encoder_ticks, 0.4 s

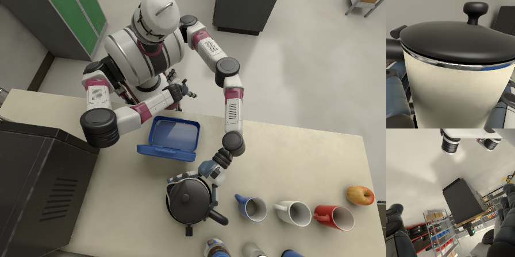R joints 154 18 67 131 -38 -27 -115, 359 90 822, -45 55 -70, -89 -27 36, 126, tips 0 -90 135, 23 89 137, 0 89 137, -23 89 137. L joints 136 -4 88 39 -17 -36 21, 847 -228 1026, 23 -96 -16, -97 -24 -2, 126, tips 0 91 136, 23 -62 146, 0 -64 146, -23 -66 146. Torso joints 13. Camera 822 -221 1633, -26 23 -94, 60 80 3
3800,2255,2807,3539,1615,1744,738,126,0,-90,135,23,89,137,0,89,137,-23,89,137,3593,2007,3055,2496,1858,1639,2288,126,0,91,136,23,-62,146,0,-64,146,-23,-66,146,13

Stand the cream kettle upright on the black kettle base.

3801,2255,2808,3539,1615,1745,739,126,0,-91,135,23,89,137,0,89,138,-23,90,137,3624,2019,3017,2521,1855,1638,2353,126,0,97,131,23,-87,140,0,-88,139,-23,-87,139,13
